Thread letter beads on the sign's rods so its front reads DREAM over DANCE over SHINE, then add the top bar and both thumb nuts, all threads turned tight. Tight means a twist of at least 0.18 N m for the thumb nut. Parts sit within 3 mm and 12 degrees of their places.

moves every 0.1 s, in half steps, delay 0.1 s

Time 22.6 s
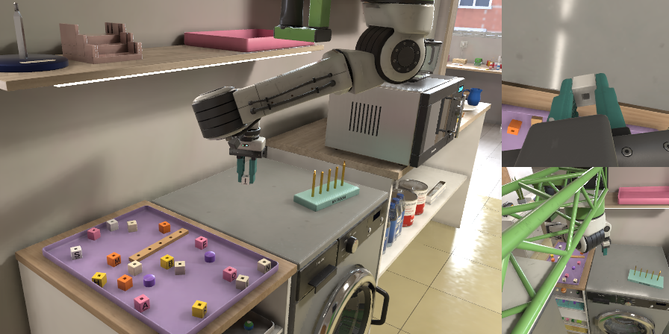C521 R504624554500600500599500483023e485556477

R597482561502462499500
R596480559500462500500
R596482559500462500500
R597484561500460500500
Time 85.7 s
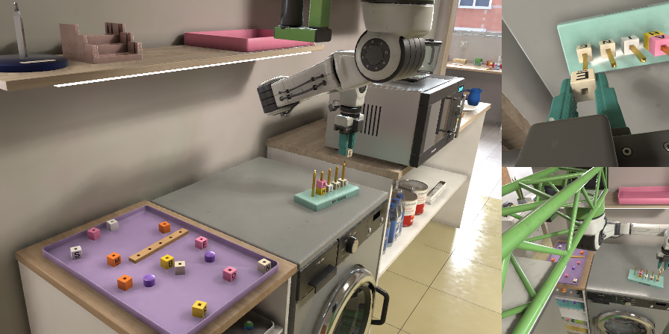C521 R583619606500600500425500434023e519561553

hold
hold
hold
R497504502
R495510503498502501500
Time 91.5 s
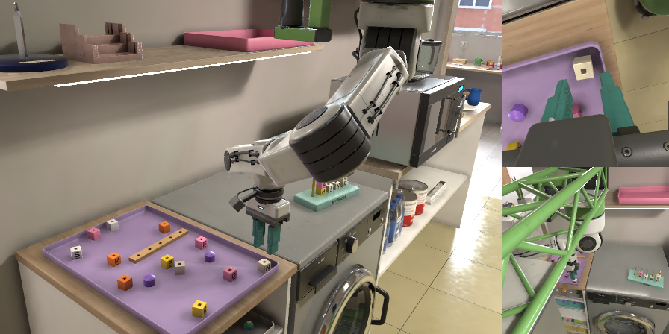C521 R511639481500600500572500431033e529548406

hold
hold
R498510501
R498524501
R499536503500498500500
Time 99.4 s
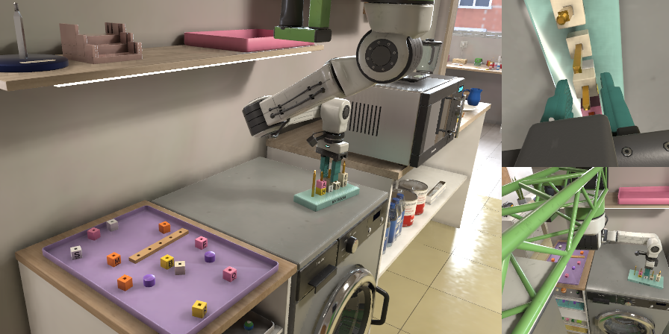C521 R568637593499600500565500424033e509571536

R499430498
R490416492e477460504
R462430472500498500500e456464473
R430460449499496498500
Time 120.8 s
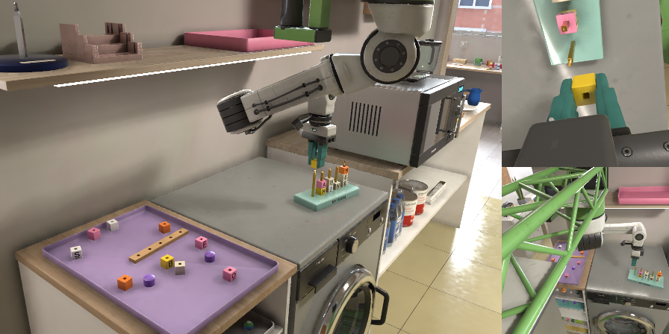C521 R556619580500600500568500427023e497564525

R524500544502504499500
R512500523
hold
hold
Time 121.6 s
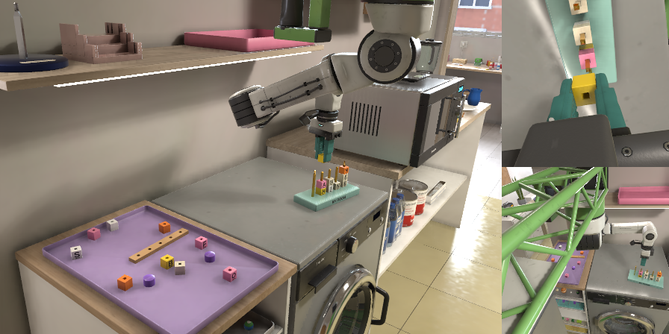C521 R561620588500600500566500425023e501564531

R500530496498502501500
R500530496
R501528497
R502526499
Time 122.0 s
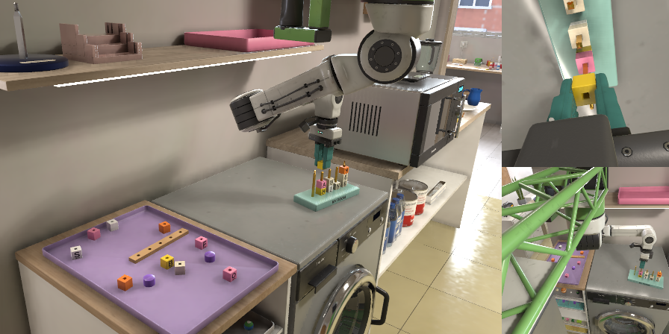C521 R561626587500600499565500424023e502567529

R500526500
R500526500
R500526500e503504498
R500522500
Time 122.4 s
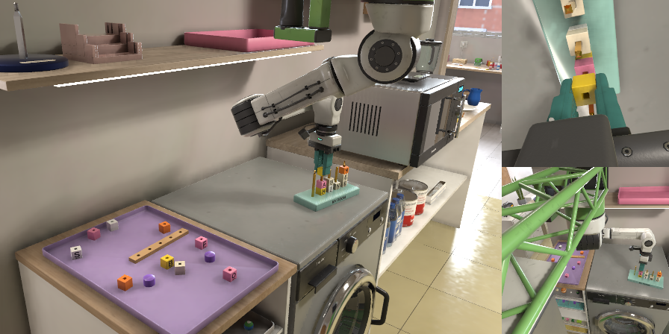C521 R561631587500600499565500424023e503569529

R500520500
R500516500500500500510
R500508500
hold
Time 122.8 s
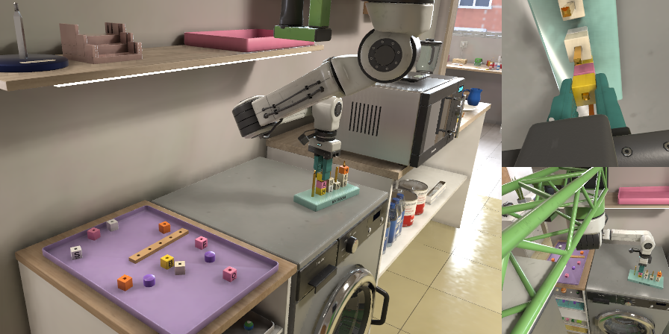C521 R561635587500600499565500424023e503570528

hold
hold
hold
hold
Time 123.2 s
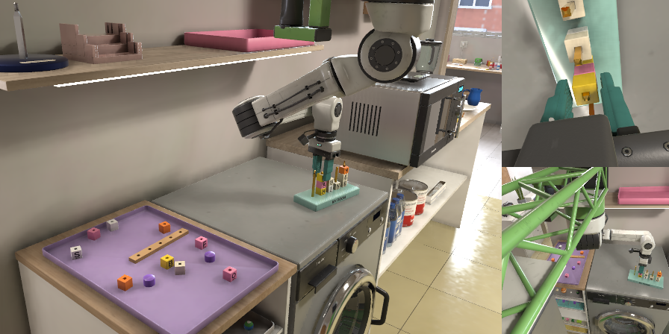C521 R561635587500600499565500424033e503570528

hold
R500482500
R499462498
R493436492500496500500
R483424480500494500500
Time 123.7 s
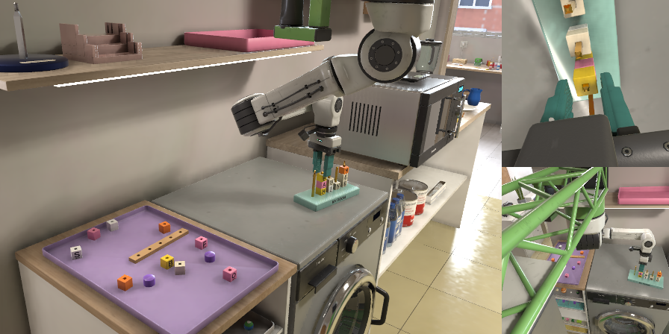C521 R560627586500600499566500425033e502567528

R459442455500488500500
R437474430500480500500e453490418
R426498416500478500500e451496392
R425508414498478501500
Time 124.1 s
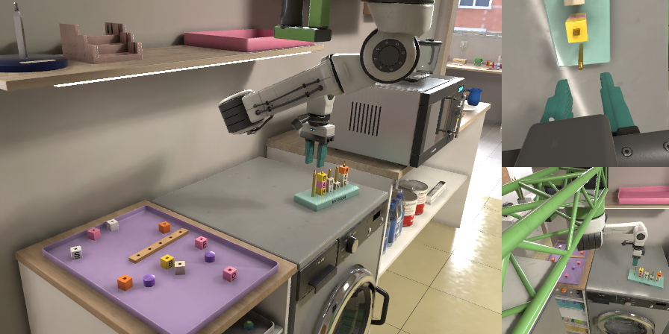C521 R549620574500600500574500433033e493565513

R425512414498478501500
R423514415500476500500
R423516415500476500500
R426516416497478499500
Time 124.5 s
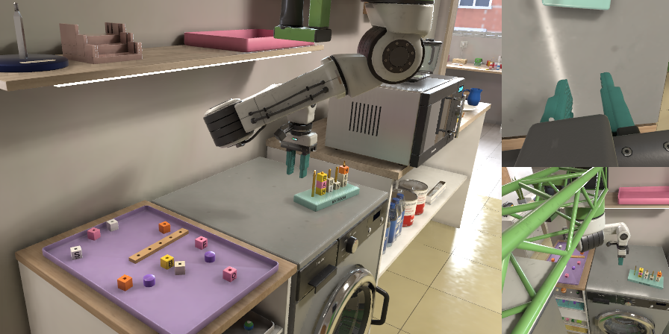C521 R532623556500600500585500447033e488565486

R426516416497478499500
R423516415500478500500e510478377
R424516417500478500500e517474380
R426516416500478500500
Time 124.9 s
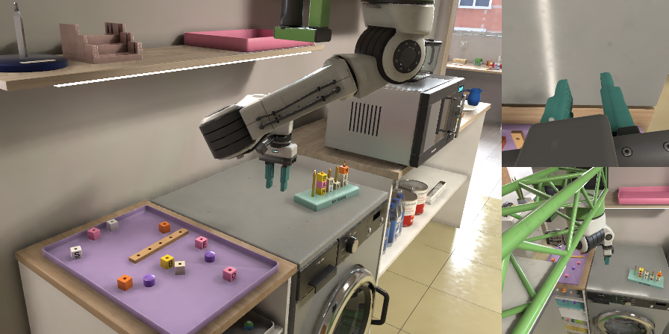C521 R517627538500600500592500461033e490561460

R426518416500478500500
R425518414500478500500
R423516415498478501500
R424516417498478501500
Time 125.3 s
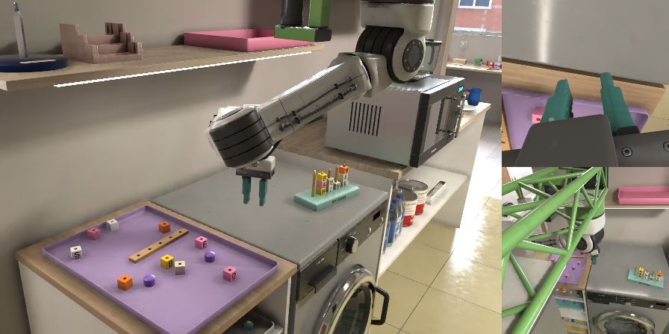C521 R501630520500600500597500476033e498557439

R424516417500478500500
R423516415500476500500
R426516416500476500500
R424516417501478502500e533486457
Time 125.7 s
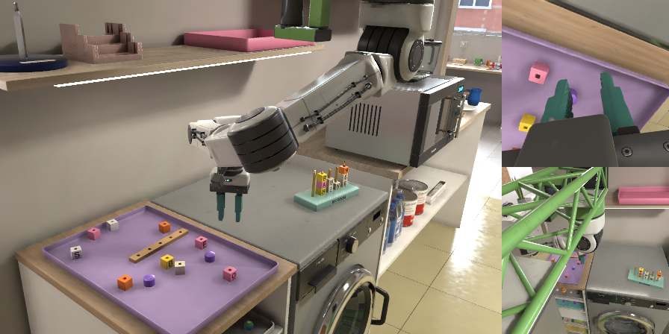C521 R485634502500600500600500493033e507554426

R424516417501478502500
R424516417500478500500
R429516421500478500500
R434516425498480501500
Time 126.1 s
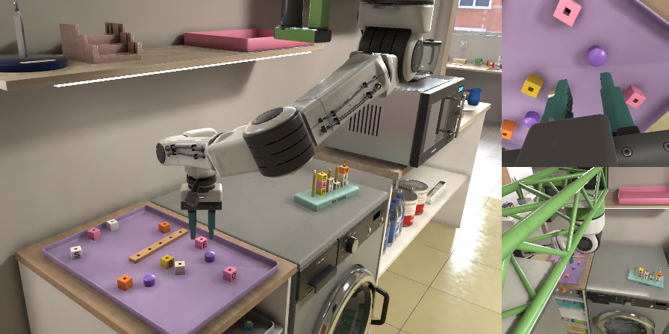C521 R469637485501600500600499509033e513553419

R449512442498486501500
R465508461500490500500
R484504482
R496500493
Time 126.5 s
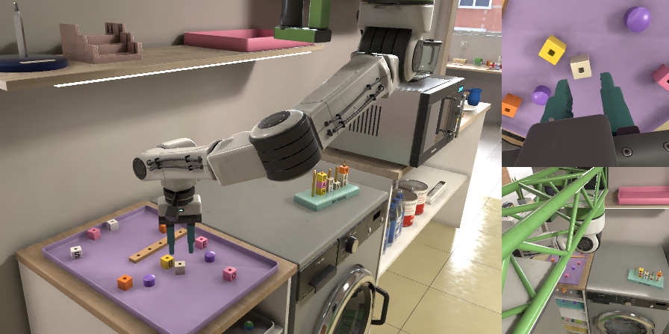C521 R461639476501600500599499517033e514554419

hold
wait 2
R498514501
R497530502e495510510
R498546504
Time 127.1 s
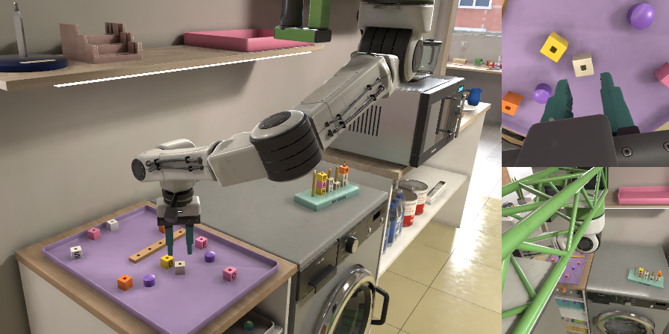C521 R461641476500600500599500517033e514555420

R498552504
R501546502
R500532500
R500516500
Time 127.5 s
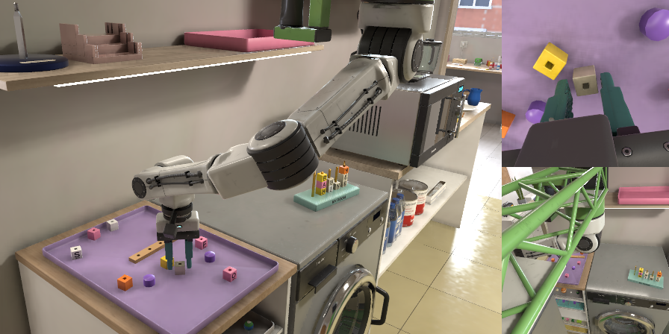C521 R461651476501600500599499517033e514560422

hold
hold
R500500500501502502481
hold
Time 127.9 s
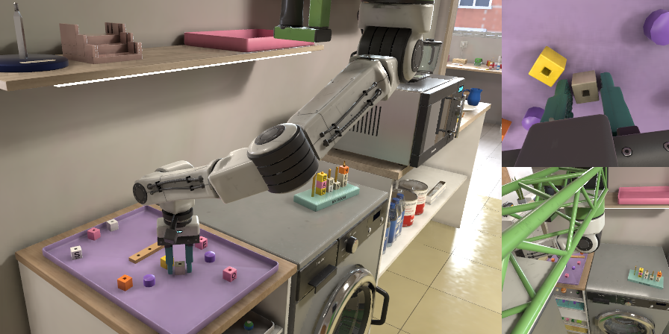C521 R460652476500600500599500517033e514560423

R502500499500500500500
hold
R501498502
hold
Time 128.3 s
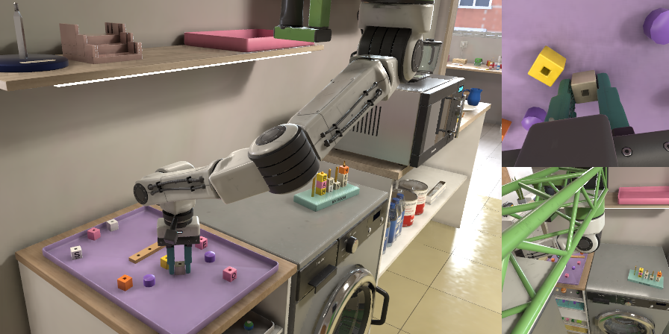C521 R461653476500600500599500516024e514560422

hold
hold
R500482500
R500462500
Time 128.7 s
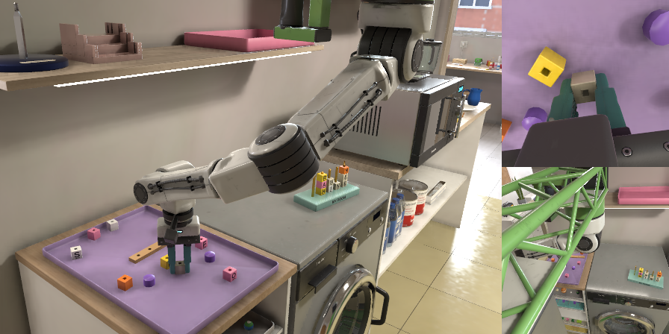C521 R461651476500600500599500516023e514560422

R506436506500502500500
R516422516500506500500e494454483
R539436542500512500500e490464492
R561460566499518498500e486480504
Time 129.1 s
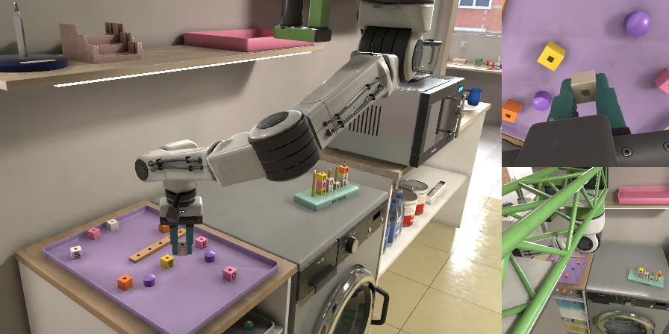C521 R464638480499600500599501512023e513552419

R572476580499520498500e480494514
R575480581500520500500e477500521
R577482582502520499500e473502528
R576482583502520499500e469508537
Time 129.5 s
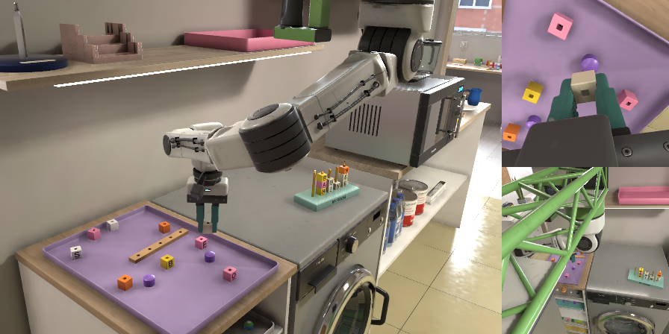C521 R480633497499600500600501497023e508551423

R576484583499520498500
R576484583500520500500
R576482583500522500500
R575482581500522500500
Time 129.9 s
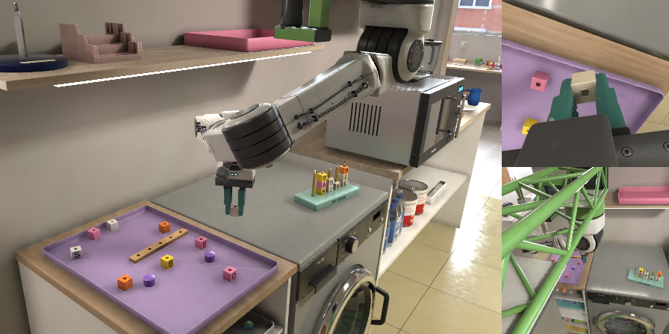C521 R496629515500600500598500482023e500554434

R576482583499520498500
R576482583502520499500
R575482581502520499500
R575484581500520500500e464516608
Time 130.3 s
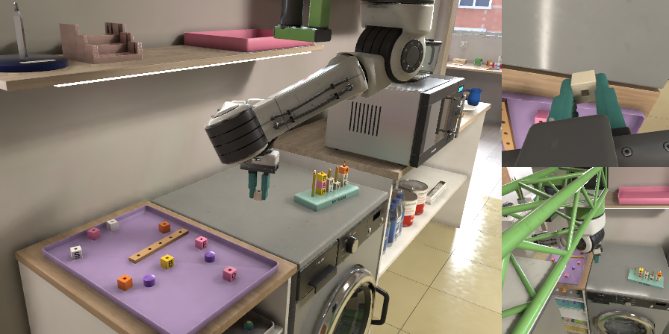C521 R511626532500600500595500468023e492559452

R576484583500520500500
R576482583500520500500
R575482581500520500500
R573484582500520500500
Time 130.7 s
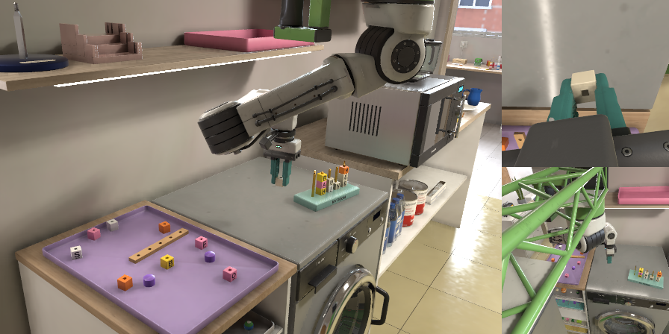C521 R527622550500600500589500454023e487563478

R575484581502520499500
R576484583502522499500
R576488583500522500500e520500626
R576492583500520500500e528496623
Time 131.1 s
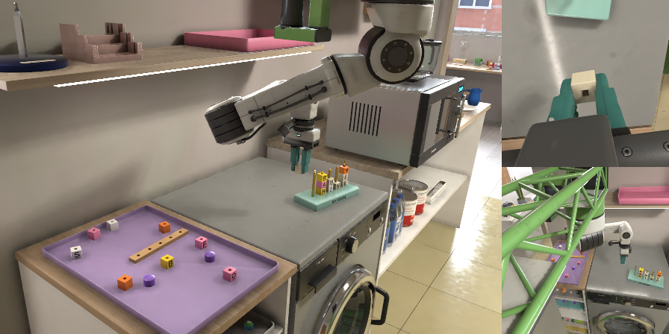C521 R543619567500600499581500441023e490564504

R576496583502520499500
R575498581502520499500
R572500578502520499500
R567500572503518501500
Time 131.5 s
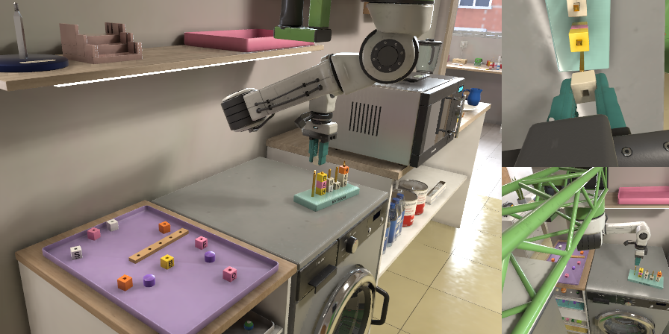C521 R559619584500600499571499430023e499564528

R551500558503514501500
R533498539500508500500
R516498518500504500500
hold
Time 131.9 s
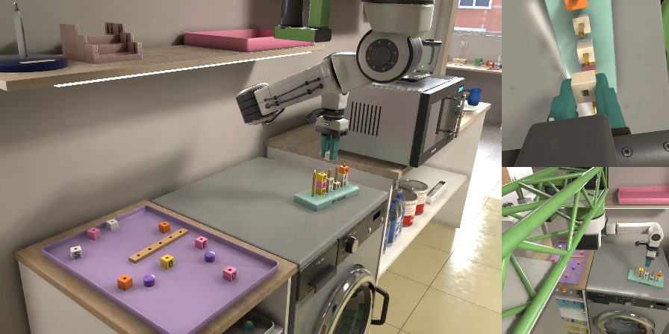C521 R567619593500600499566500425023e506563538

hold
hold
R500500500
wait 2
R501510497
R501522495e501504497
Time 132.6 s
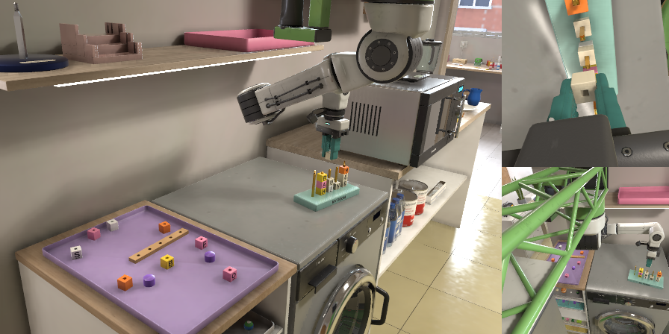C521 R567620593500600500566500425023e506564538

R501530495
R501532497
R502530499
R502526499
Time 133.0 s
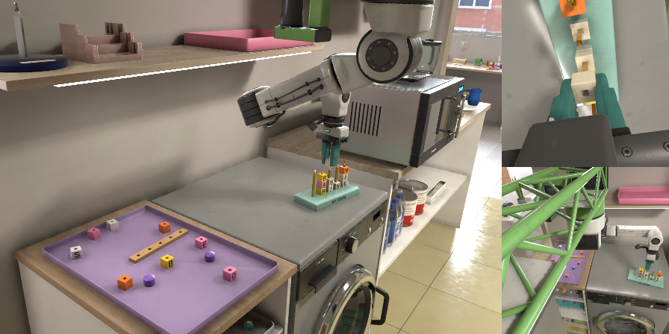C521 R567626593500600500566500425023e506566537

R500524500
R500526500
R500524500
R500522500
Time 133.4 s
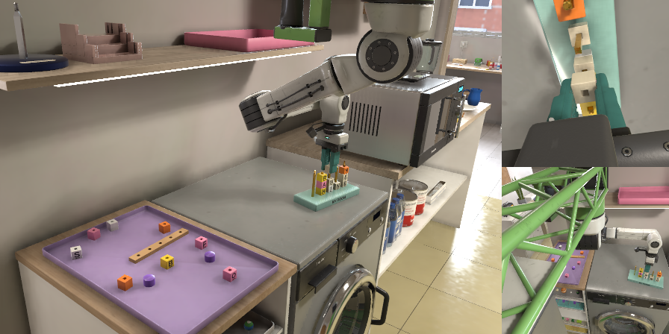C521 R567632593500600500566500425023e507569536

R500520500
R500518500500500500510
hold
hold
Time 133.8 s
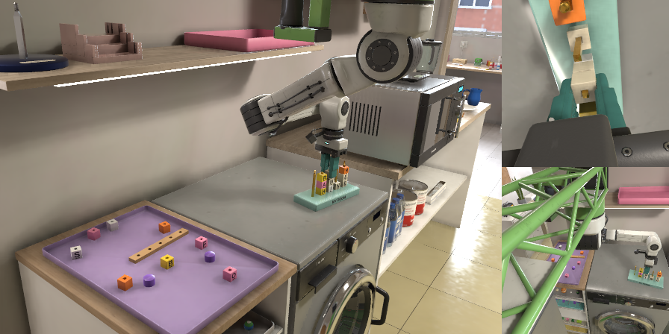C521 R567635593500600500566500425023e508570535

hold
hold
hold
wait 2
R500482500
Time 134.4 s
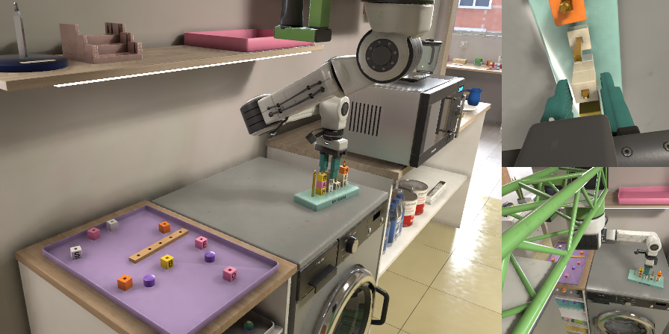C521 R567635593500600500566500425033e508570535

R499462498
R496438498500496500500
R491430496500488500500e483468506
R476444491500476500500
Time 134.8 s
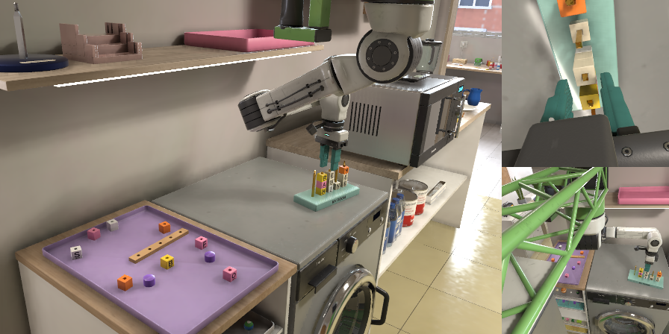C521 R566624592500600500569500427033e506566536

R462468483500466500500
R454488481500462500500
R453496479498462501500
R453500479498460501500
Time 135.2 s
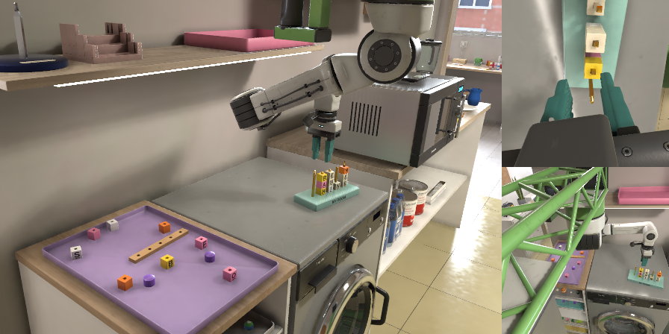C521 R556620588500600500587500451033e501566529

R451502481500460500500
R451502481500460500500
R451502481500460500500
R451502481500460500500e485506455
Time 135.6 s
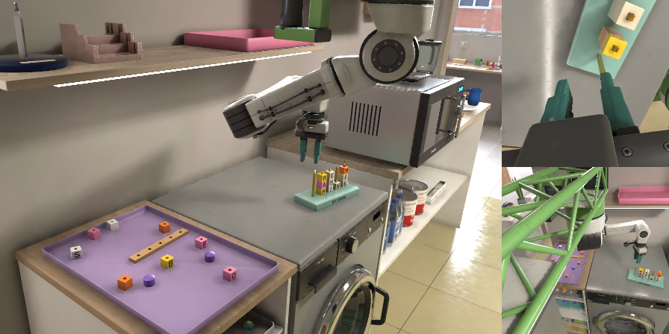C521 R547620584500600500597500475033e497569519

R450502479500462500500
R450502479500462500500
R451502481500460500500
R451504481498460501500
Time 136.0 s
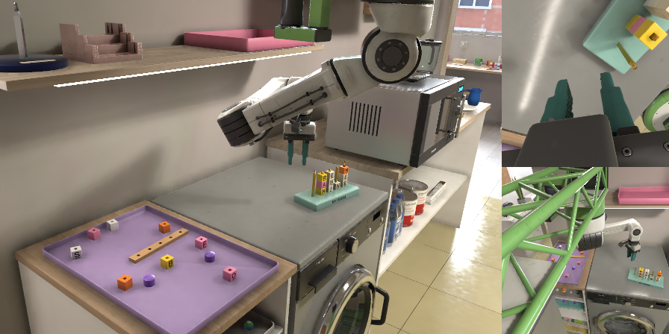C521 R536621580500600500600500503033e495571509

R453504479498460501500
R451504481500460500500
R451504481500460500500
R451506481500462500500e496504463
